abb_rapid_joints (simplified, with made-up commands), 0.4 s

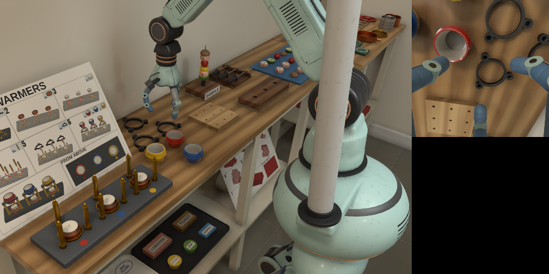R joints -3 28 104 1 42 24, 474 32 109, -1 1 -100, 93 -36 -2, 79, tips 0 -49 146, 41 24 146, -41 24 146. Torso joints 284. Base. Camera -229 873 737, 45 -70 -55, -81 -58 6
MoveAbsJ [-3.3,27.6,104.0,0.7,41.9,23.9], v10, fine, tool0;
g_MoveTo 79.5;
Set_thumb [0.0,-48.6,146.5];
Set_index [40.8,23.6,146.3];
Set_middle [-41.1,23.8,146.3];
Set_torso [284.4];
Set_base [0.0,0.0,0.0];

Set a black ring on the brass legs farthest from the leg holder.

MoveAbsJ [0.7,33.5,99.4,1.0,40.1,3.2], v150, fine, tool0;
g_MoveTo 81.0;
Set_thumb [0.0,-47.9,146.1];
Set_index [41.8,24.1,146.3];
Set_middle [-42.1,24.3,146.3];
Set_base [0.1,0.1,0.0];
